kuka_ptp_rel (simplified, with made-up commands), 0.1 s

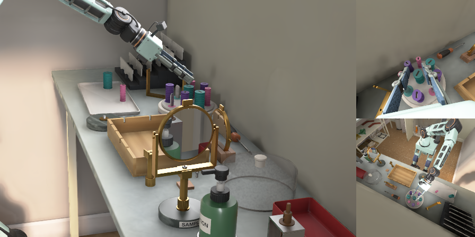R joints -62 53 -50 90 -11 13 -116, 722 223 142, 77 -20 -61, -24 -97 1, 40. Torso joints 301. Base. Camera 190 -1550 678, 26 90 -35, 96 -26 3

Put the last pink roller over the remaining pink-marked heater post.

PTP_REL {A1 -2.90, A2 -0.28, A3 -1.26, A4 0.79, A5 -0.16, A6 1.25, A7 1.34}
GRIP(32.4)
